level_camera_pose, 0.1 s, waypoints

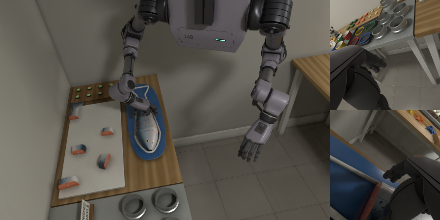R -188 974 1026, 0 100 0, 99 0 17, 96, tips 15 -13 123, 26 103 125, 5 107 126, -11 40 66, -27 37 60. L 285 877 692, 0 100 0, 73 0 69, 96, tips 15 12 123, 26 -105 124, 5 -106 125, -16 -106 122, -40 -102 103. Base. Camera 1027, -5 68 73, 100 8 0
R453744506500600500599500517096t500500500i500500500m500500500r500500500l500500500 L571719423500600500573500569096t500500500i500500500m500500500r500500500l500500500 B500500500

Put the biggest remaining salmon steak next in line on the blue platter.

R453736506500600500599500516096t500501501i500501499r500500499
